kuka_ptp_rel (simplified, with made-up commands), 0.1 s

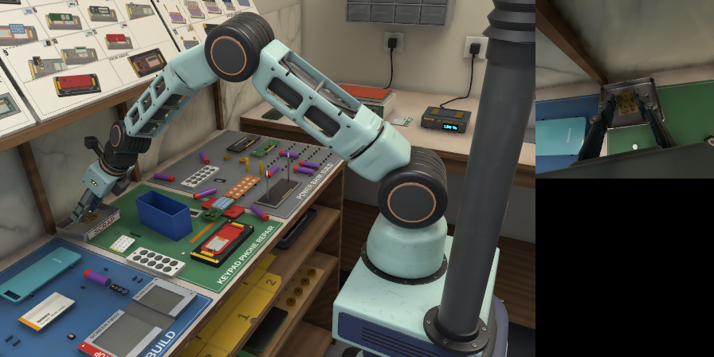R joints -12 48 -9 84 38 10 145, 779 85 50, 64 9 -76, 14 -99 0, 42. Torso joints 328. Base. Camera -89 671 623, 45 -76 -47, -87 -49 -4

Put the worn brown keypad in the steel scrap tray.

PTP_REL {A1 0.51, A2 0.47, A3 0.76, A4 0.10, A5 0.14, A6 -0.72, A7 -0.50}
GRIP(40.4)
